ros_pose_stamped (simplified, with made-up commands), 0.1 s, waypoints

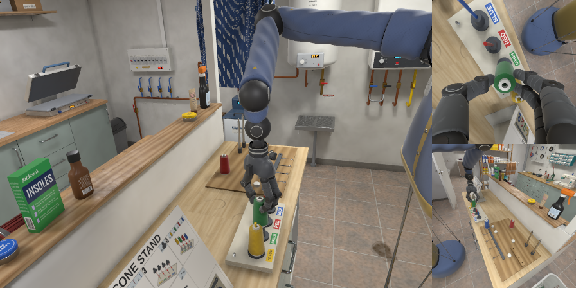R 569 -33 1025, 0 0 -100, -86 50 0, 34, tips 0 -29 177, 15 27 178, -15 26 178. Base. Camera 376 784 1600, 35 -85 -39, -94 -35 -7
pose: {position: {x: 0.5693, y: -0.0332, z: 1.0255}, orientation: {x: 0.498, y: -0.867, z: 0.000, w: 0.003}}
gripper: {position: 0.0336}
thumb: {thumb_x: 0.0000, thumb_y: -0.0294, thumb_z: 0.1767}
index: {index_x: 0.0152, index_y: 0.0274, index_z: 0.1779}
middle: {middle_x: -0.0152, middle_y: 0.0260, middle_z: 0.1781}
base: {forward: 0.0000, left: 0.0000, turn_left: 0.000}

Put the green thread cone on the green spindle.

pose: {position: {x: 0.5683, y: -0.0334, z: 0.9761}, orientation: {x: 0.498, y: -0.867, z: 0.000, w: 0.001}}
gripper: {position: 0.0200}
thumb: {thumb_x: 0.0000, thumb_y: -0.0234, thumb_z: 0.1751}
index: {index_x: 0.0152, index_y: 0.0228, index_z: 0.1766}
middle: {middle_x: -0.0152, middle_y: 0.0212, middle_z: 0.1768}
base: {forward: -0.0001, left: 0.0001, turn_left: 0.000}
